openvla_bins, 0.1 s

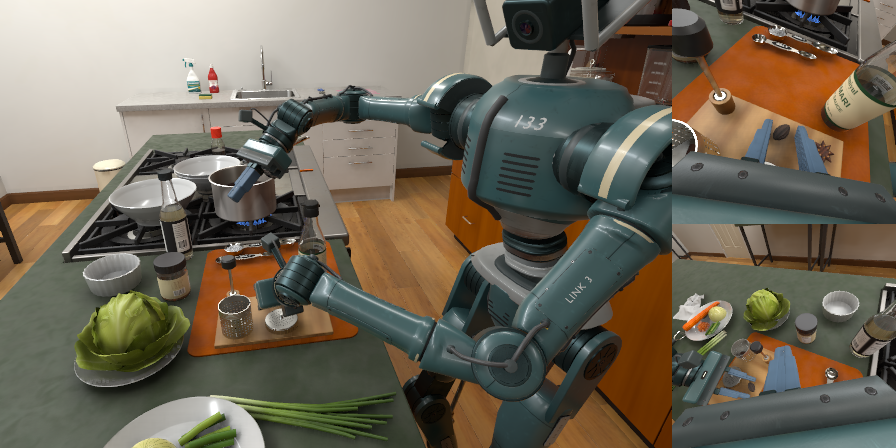R -201 -58 829, -55 80 -22, -70 -30 65, 0. L -111 141 817, -28 27 92, 93 -17 33, 32. Base. Camera 513, -1 -90 -44

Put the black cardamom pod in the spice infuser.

128 128 128 128 128 128 0 128 128 128 128 127 128 68 128 128 128
